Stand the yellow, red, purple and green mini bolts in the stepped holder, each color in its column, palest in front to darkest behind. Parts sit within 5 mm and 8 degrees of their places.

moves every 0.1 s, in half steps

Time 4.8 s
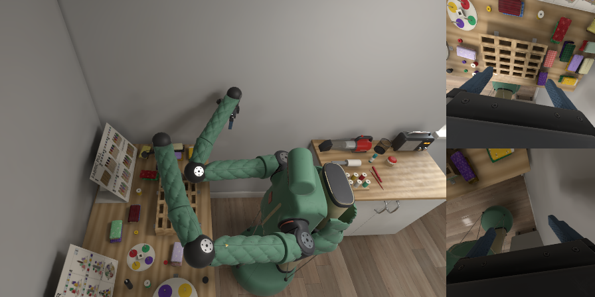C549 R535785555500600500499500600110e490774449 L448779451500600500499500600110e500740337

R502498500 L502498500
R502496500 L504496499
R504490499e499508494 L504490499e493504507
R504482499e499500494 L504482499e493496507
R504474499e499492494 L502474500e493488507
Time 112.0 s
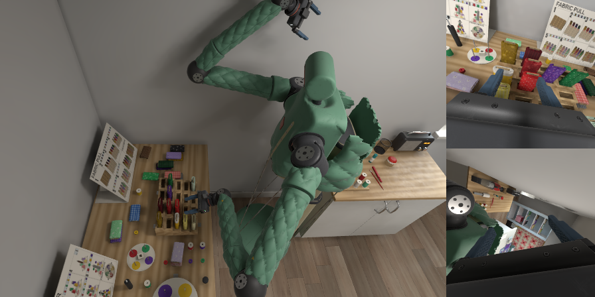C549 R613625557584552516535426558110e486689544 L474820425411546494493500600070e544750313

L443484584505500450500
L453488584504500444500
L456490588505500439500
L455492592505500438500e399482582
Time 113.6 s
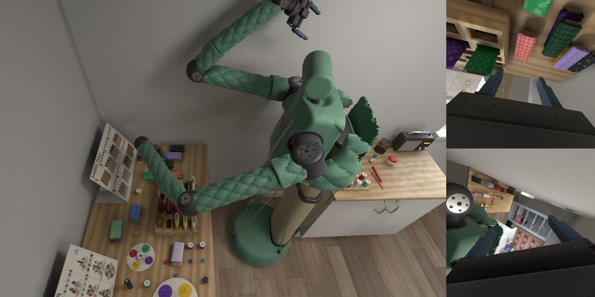C549 R613625557584552516535426558110e486687544 L442829497558581504493500600070e488760397

L506588501501500477500
L507564496500500492500
L504536499
hold
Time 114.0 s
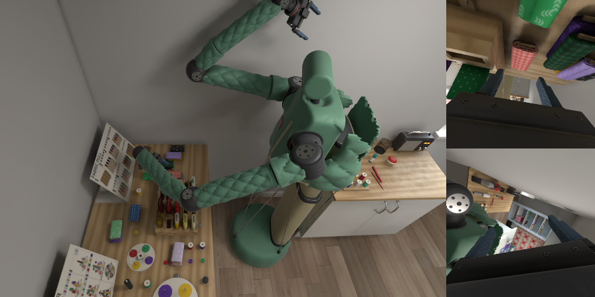C549 R613625557584552516535426558110e486687544 L442843497567574505493500600070e490767405

L502502500
hold
hold
hold
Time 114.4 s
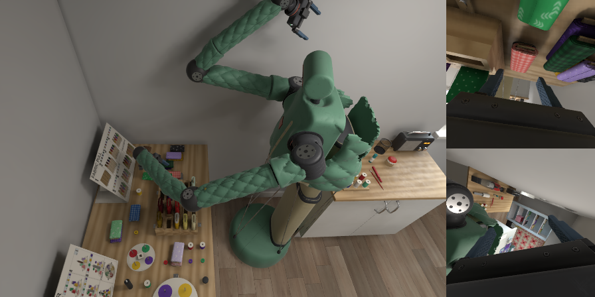C549 R613625557584552516535426558110e486687544 L442844497566575505493500600070e490767405

hold
L502496498
hold
hold
hold
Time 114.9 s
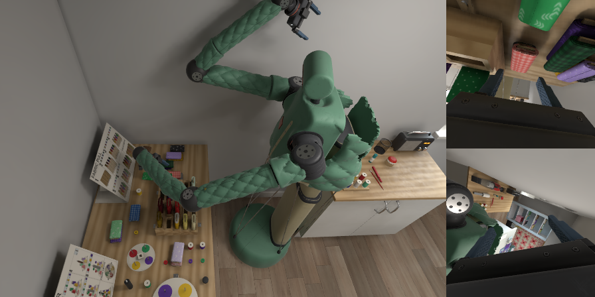C549 R613625557584552516535426558110e486687544 L442844497566575505493500600070e490767405

L504510499500498500500
L503526497
L503542497500496498500
L503546497
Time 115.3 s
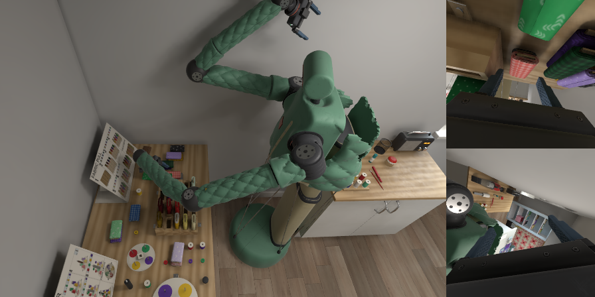C549 R613625557584552516535426558110e486687544 L442850496567574506491500600070e491769406

L506544499
L504534501
L502520500
L502510500500500502460
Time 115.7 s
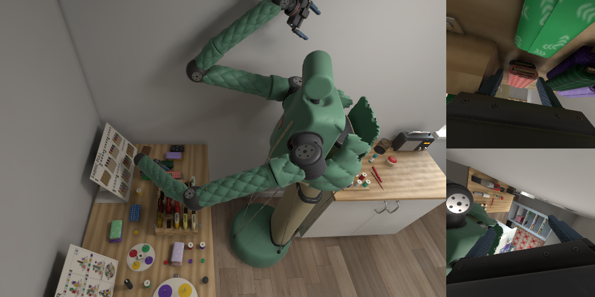C549 R613625557584552516535426558110e486687544 L442857496567574506491500600070e493773410

L502502500500500502460e495498526
L504498499500500500460e495496526
L502496500500500500490
L502496500500500500490
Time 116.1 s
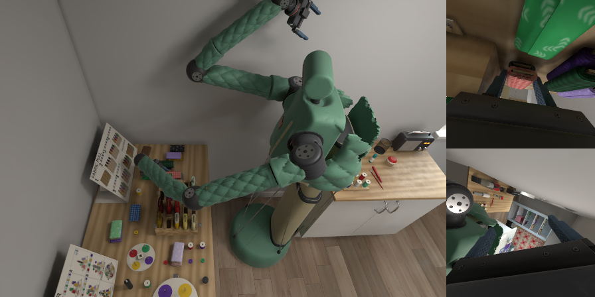C549 R613625557584552516535426558110e486687544 L442857496567574506491500600055e492772410

L502488500500500500490
L504476499
L507442503
L510410506500500502500
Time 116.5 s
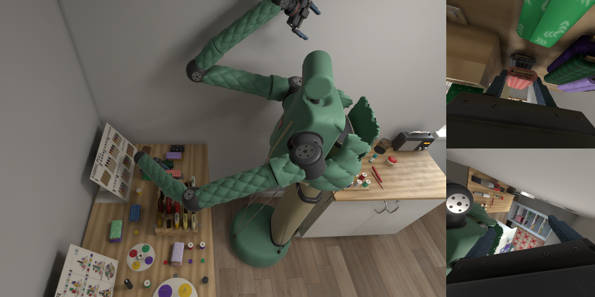C549 R613625557584552516535426558110e486687544 L443850496567574506491500600055e492771407

L513386505499500513500e483454461
L521382502497500523500e484446444
L526386496498500535500e488442429
L530396489496500546500e495442421
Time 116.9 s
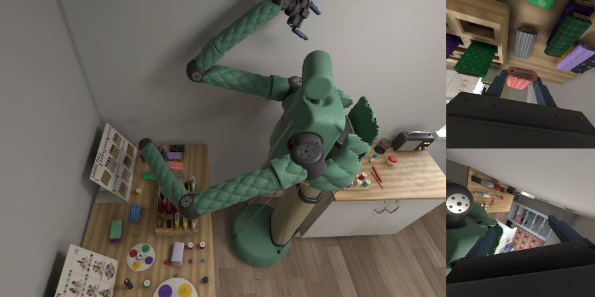C549 R613625557584552516535426558110e486687544 L447827496550586505491500600055e489760392

L537408473495500552500e501442414
L543416462496500554500e511446410
L551430444496502554500e522452403
L556444430496502554500e531454399
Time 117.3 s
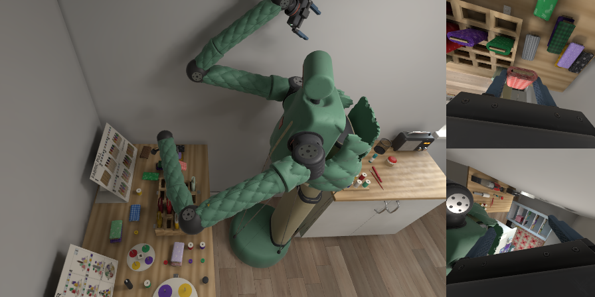C549 R613625557584552516535426558110e486687544 L456811487512599502492499600055e492748371

L559462413495500559500
L558478403493500561500
L556496393493500563500
L550508395493500561500
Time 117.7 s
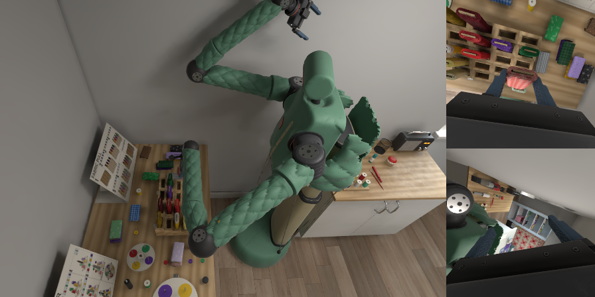C549 R613625556584552516535426558110e486687544 L467808466469595498492499600055e504742347

L545520396493500561500e576508409
L539528397493500561500e581514414
L530536403494500555500e585522420
L526544406496500548500e586522428
